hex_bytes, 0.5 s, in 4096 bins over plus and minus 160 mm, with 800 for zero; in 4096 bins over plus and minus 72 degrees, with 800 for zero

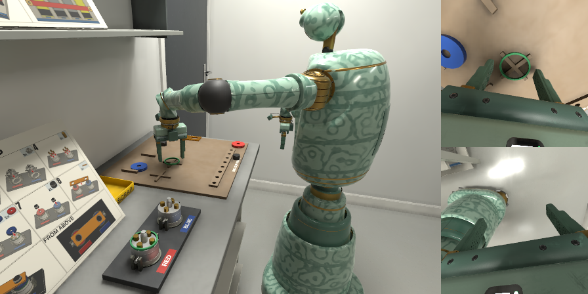R 357 564 1418, 0 100 0, 22 0 97, 110. L -170 442 945, 0 100 0, 92 0 40, 73. Base. Camera 1331, 1 39 92, 100 -3 0

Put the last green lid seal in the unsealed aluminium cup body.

8008008008008008000008037FB85E800800800561800800800
